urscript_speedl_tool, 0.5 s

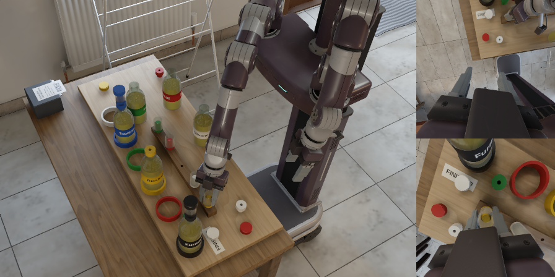R 51 1382 885, -9 97 -24, -93 0 38, 33. L 294 1143 843, -20 98 -3, -17 -1 99, 60. Base. Camera 1478, 3 77 64, 100 -4 0

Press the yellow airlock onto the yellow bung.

speedl(in_tool([0.033, 0.050, -0.143, -0.01, 0.01, 0.03]), a=5) # right
rq_move(255) # right
speedl(in_tool([0.000, 0.000, 0.000, 0.00, 0.00, 0.00]), a=5) # left
rq_move(92) # left
set_base([0.000, 0.000, 0.000])
